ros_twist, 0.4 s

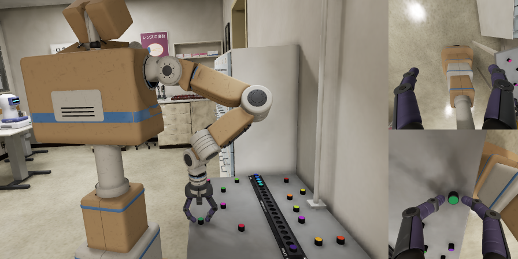R -34 -365 20, 12 3 -99, -26 97 0, 30, tips 0 -23 146, 0 23 146. L 407 48 330, 0 0 -100, 0 -100 0, 126, tips 0 75 146, 0 -74 147. Base. Camera -816 -608 523, 93 29 -22, 29 -96 -6

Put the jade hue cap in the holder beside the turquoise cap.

right_twist: {linear: {x: 0.000, y: 0.000, z: 0.000}, angular: {x: 0.00, y: 0.00, z: 0.00}}
right_gripper: {position: 0.015}
right_thumb: {thumb_x: 0.000, thumb_y: 0.010, thumb_z: 0.000}
right_index: {index_x: 0.000, index_y: -0.011, index_z: 0.000}
left_twist: {linear: {x: 0.000, y: 0.000, z: 0.000}, angular: {x: 0.00, y: 0.00, z: 0.00}}
left_gripper: {position: 0.126}
left_thumb: {thumb_x: 0.000, thumb_y: 0.000, thumb_z: 0.000}
left_index: {index_x: 0.000, index_y: 0.000, index_z: 0.000}
cmd_vel: {linear: {x: 0.000, y: 0.000}, angular: {z: 0.000}}
